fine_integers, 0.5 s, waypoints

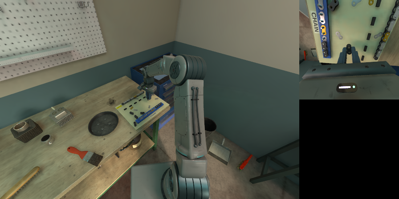R 613 80 74, 1 0 -100, 67 74 1, 14. Base. Camera 5 141 643, 71 -8 -70, -11 -99 0
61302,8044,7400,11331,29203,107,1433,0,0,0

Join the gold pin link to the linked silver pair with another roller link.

53151,5180,6732,14007,28138,85,48,-13,0,0
